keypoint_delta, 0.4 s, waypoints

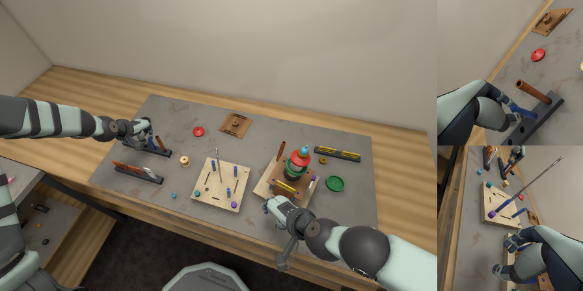R 109 582 143, 0 100 0, -44 0 90, 32, tips 13 17 105, 20 62 105, 5 62 105, -8 34 55. L -292 581 424, 0 100 0, -32 0 -95, 1, tips 13 -29 104, 13 -48 105, 5 -37 55, -8 -35 49. Base. Camera 675, -6 83 55, 100 7 0

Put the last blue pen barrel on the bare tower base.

R500500500502500496498500504t500500500i500499500m500500500r500500500 L500459478501501504498501496t501493498i501508497m500500500r500500500
